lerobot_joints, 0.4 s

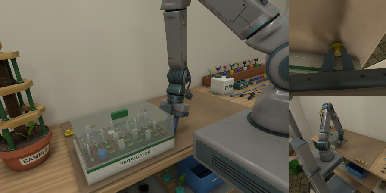R joints -30 41 -18 135 81 26 11, 378 135 817, -6 24 -97, -96 -26 -1, 17. Torso joints 557. Camera -148 527 1206, 83 -45 -34, -50 -86 -7
{"j1.pos": -30.0, "j2.pos": 40.9, "j3.pos": -17.9, "j4.pos": 135.3, "j5.pos": 81.0, "j6.pos": 26.4, "j7.pos": 11.2, "grip.pos": 15, "t1.pos": 556.9}

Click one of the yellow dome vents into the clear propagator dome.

{"j1.pos": -39.9, "j2.pos": 26.7, "j3.pos": -29.3, "j4.pos": 136.6, "j5.pos": 56.8, "j6.pos": 33.0, "j7.pos": 36.0, "grip.pos": 11, "t1.pos": 557.1}
